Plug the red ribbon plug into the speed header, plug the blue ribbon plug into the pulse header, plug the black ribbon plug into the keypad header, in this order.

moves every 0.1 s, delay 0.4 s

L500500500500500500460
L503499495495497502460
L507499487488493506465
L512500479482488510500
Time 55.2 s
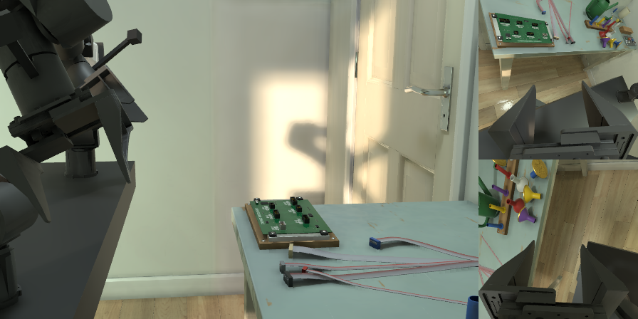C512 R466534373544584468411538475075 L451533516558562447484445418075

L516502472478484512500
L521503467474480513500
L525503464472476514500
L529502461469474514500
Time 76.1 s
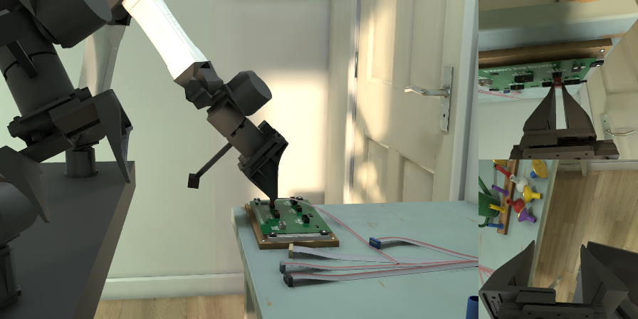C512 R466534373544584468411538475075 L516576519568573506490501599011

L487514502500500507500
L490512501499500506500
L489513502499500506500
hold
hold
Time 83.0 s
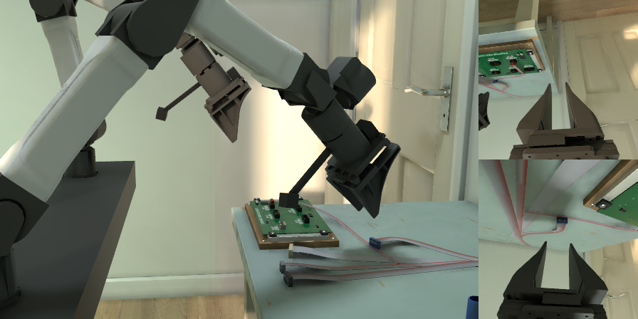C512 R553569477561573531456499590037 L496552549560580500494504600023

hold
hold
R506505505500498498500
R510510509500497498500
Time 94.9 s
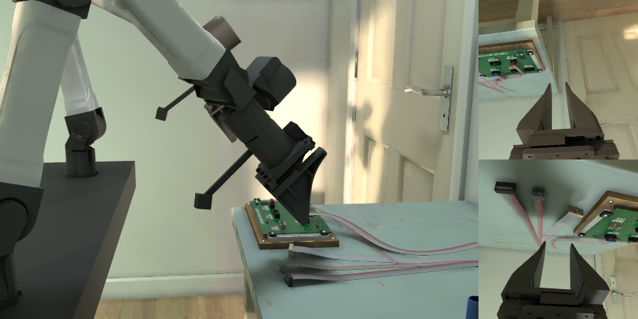C512 R523567462566573517475499597040 L496552549560580500494504600023

R499522488500500499500
R500520495500500500500
R499515498500500500500
R499509499500499500500
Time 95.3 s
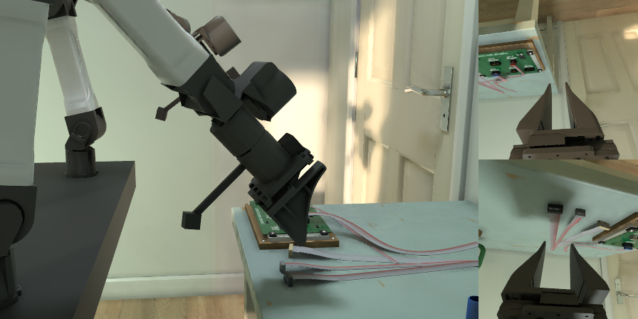C512 R520570446565574518474500596040 L496552549560580500494504600023

R499504500500499500500
hold
hold
R503503503501501499500
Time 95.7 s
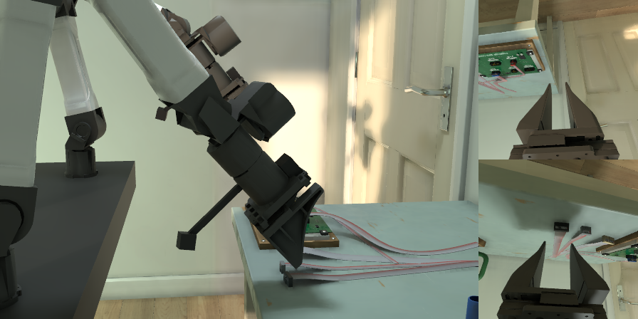C512 R518576443564575516474501597040 L496552549560580500494504600023

R504505506502502498500
R503509506
R503510504
R501511502
R501509500501501499500
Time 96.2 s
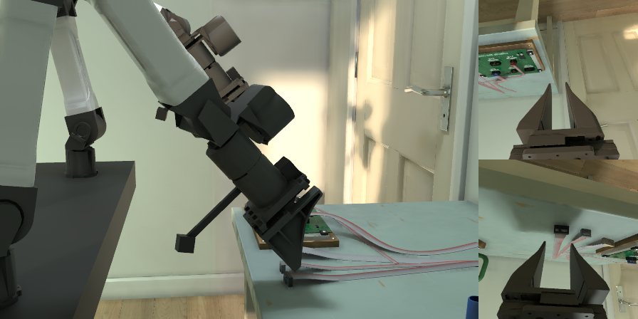C512 R518577443564575516474501597040 L496552549560580500494504600023

R501506499500501499500
R502503499
hold
hold
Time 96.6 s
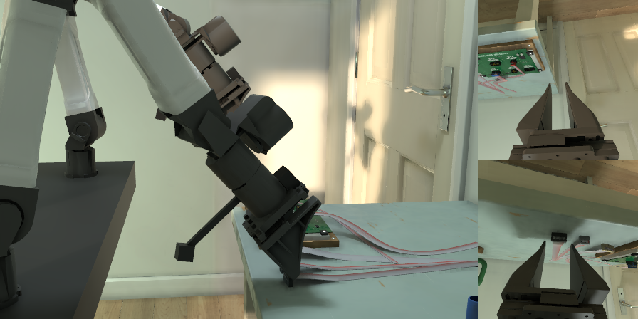C512 R518581444564575516475500597040 L496552549560580500494504600023

hold
R500500500499499501500
R498501499499498503500
R499500499
R498501500
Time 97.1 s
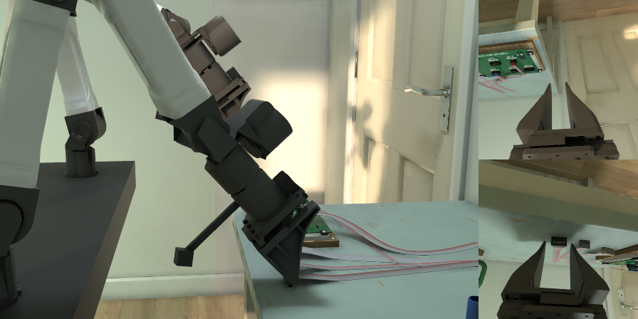C512 R518582443564575516475500597040 L496552549560580500494504600023

R498502500499498502500
hold
hold
hold
R498502499499499501460
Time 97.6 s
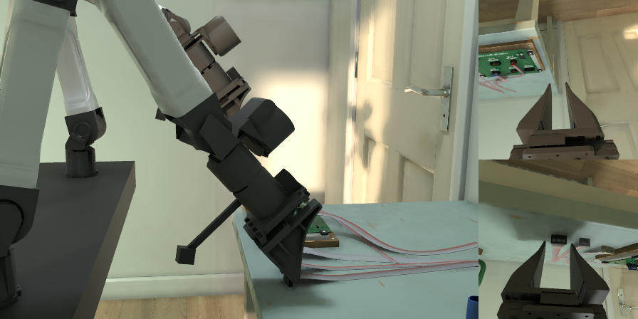C512 R518581443563576517475500597040 L496552549560580500494504600023

hold
hold
hold
hold
hold
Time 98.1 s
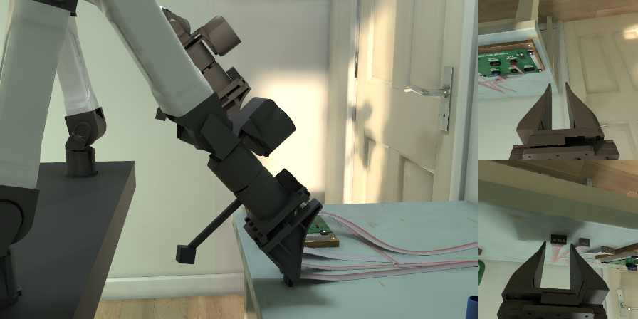C512 R518582443563576517474500597029 L496552549560580500494504600023

R495500498499499502500
R493497497498499503500
R492490495498499504500
R492482495498501504500
R493471495498505503500
R493464498498509502500
R493467512497512502500
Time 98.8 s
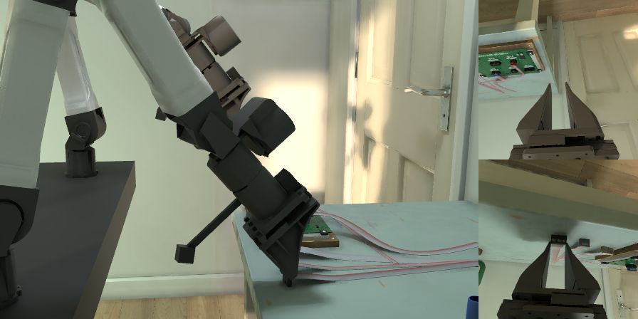C512 R518581443563576516474501597024 L496552549560580500494504600023

R493475529497512502500
R493487547496511502500
R494497557496511501500
R497502562497511500500
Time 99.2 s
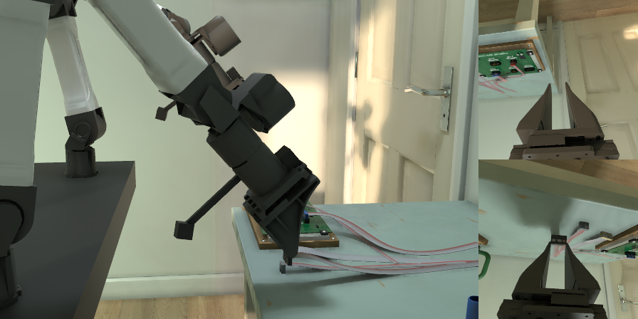C512 R518571444564576515477500597024 L496552549560580500494504600023

R499504563497511499500
R500503564498511499500
R498503564499511499500
R496504559498509500500
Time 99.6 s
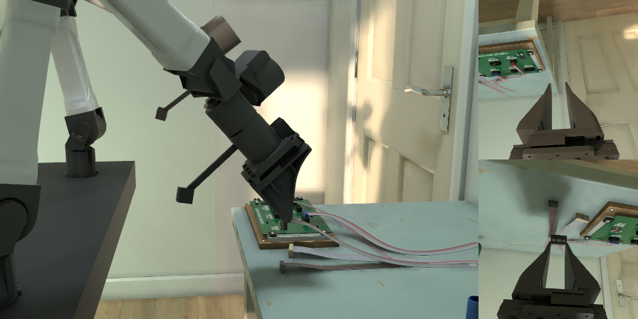C512 R517565461565575511482502598024 L496552549560580500494504600023

R495506552498506501500
R495508544498504501500
R497509537499502500500
R500510529500501499500
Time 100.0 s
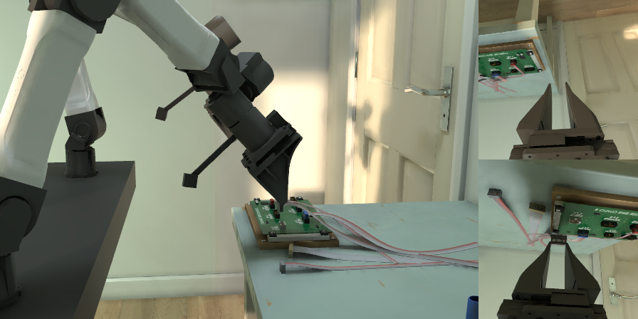C512 R517565485567574508487501599024 L496552549560580500494504600023

R504510523502500498500
R504510513
R503509507501500499500
R502506505
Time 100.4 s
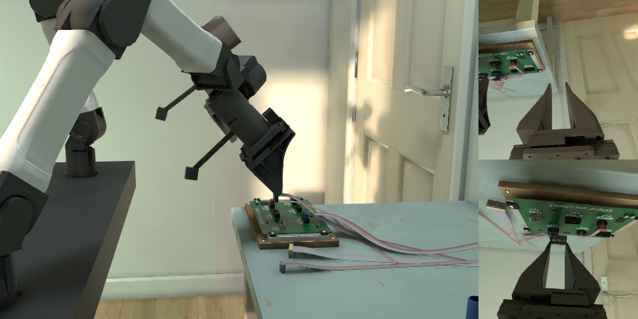C512 R517566501568573508489500599024 L496552549560580500494504600023

R502504504
R502502503
R502501502501501499500
hold
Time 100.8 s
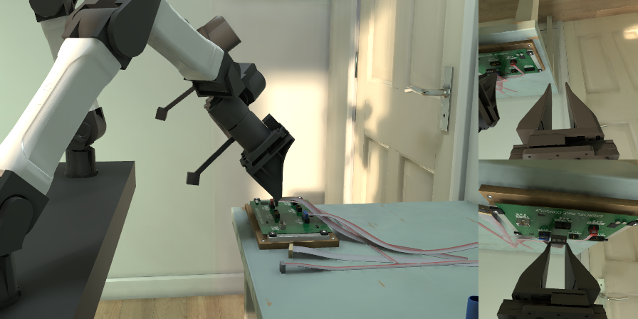C512 R517570505568573508488500599024 L496552549560580500494504600023

hold
R503501504500500498500
R504501506499499497500
R504503506
R504506504
R503507502500499499500
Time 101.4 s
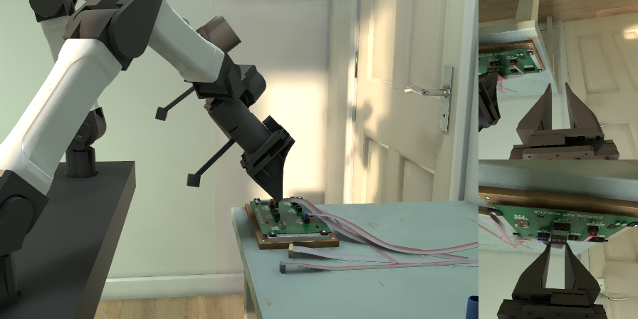C512 R517570505568573509488499599024 L496552549560580500494504600023

R502508502500499499500
R500508501
R499508501499499500500
R498508500499499501500
